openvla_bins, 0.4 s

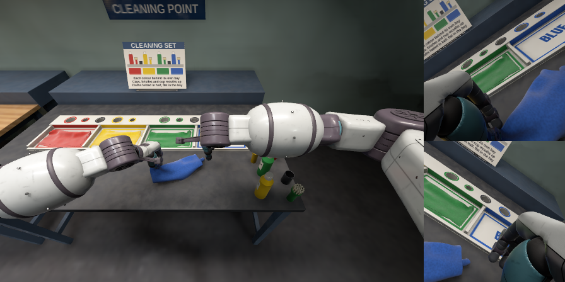R -12 43 635, 0 69 72, -1 -72 69, 35, tips 21 30 153, 30 86 155, 6 86 154. L -240 106 671, 0 69 72, 0 72 -69, 0, tips 21 -53 151, 29 -69 154, 6 -68 153. Base. Head 0 46. Camera 634, 0 -70 -72

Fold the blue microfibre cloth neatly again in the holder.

106 123 149 128 109 110 76 128 128 128 128 128 128 128 127 128 128 128 128 128 128 128 0 128 128 128 128 128 128 128 128 128 128 128 128 128 128
